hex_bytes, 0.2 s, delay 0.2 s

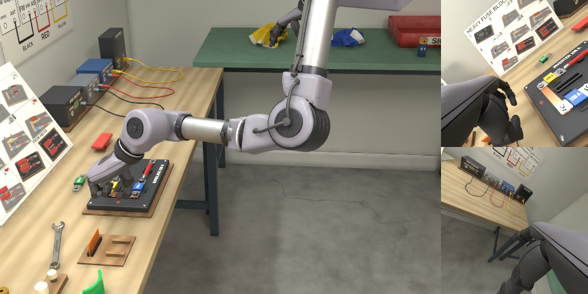R 223 521 1795, 0 100 0, -86 0 50, 96, tips 15 -12 123, 26 105 124, 5 106 125, -16 106 122, -40 102 103. L -265 636 991, 0 100 1, 99 0 -16, 8, tips 15 -30 108, 22 -63 109, 5 -43 74, -11 -40 66, -27 -38 59. Base. Camera 704, -1 46 89, 100 3 0

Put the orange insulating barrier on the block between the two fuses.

80080080080080080000080080080080080080080080080080080080080080080066B7858507F88086EDEA2800800800800800800800800800800800800800800800800800800
